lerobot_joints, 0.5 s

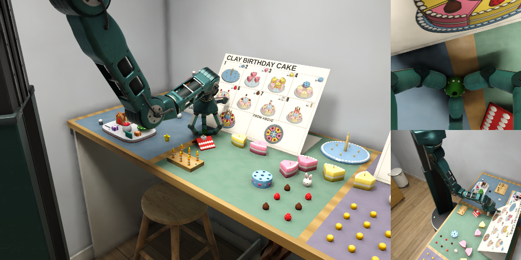R joints -29 20 86 29 -78 134, 457 267 -3, 0 0 -100, -24 -97 0, 25, tips 0 -22 135, 17 10 135, -18 10 135. Torso joints 644. Base. Camera 100 -760 498, 27 87 -41, 96 -29 0
{"j1.pos": -29.1, "j2.pos": 19.9, "j3.pos": 86.0, "j4.pos": 28.5, "j5.pos": -77.9, "j6.pos": 134.0, "grip.pos": 17, "thumb_x.pos": 0.0, "thumb_y.pos": -22.3, "thumb_z.pos": 135.2, "index_x.pos": 17.2, "index_y.pos": 9.9, "index_z.pos": 134.7, "middle_x.pos": -17.7, "middle_y.pos": 10.2, "middle_z.pos": 135.0, "t1.pos": 643.9, "forward.pos": 0.0, "left.pos": 0.0, "turn_left.pos": 0.0}

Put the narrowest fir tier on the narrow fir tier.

{"j1.pos": -29.2, "j2.pos": 20.5, "j3.pos": 89.8, "j4.pos": 28.1, "j5.pos": -81.5, "j6.pos": 136.1, "grip.pos": 13, "thumb_x.pos": 0.0, "thumb_y.pos": -19.7, "thumb_z.pos": 135.3, "index_x.pos": 14.5, "index_y.pos": 8.6, "index_z.pos": 135.1, "middle_x.pos": -15.6, "middle_y.pos": 8.9, "middle_z.pos": 134.9, "t1.pos": 643.9, "forward.pos": -0.2, "left.pos": 0.0, "turn_left.pos": 0.0}
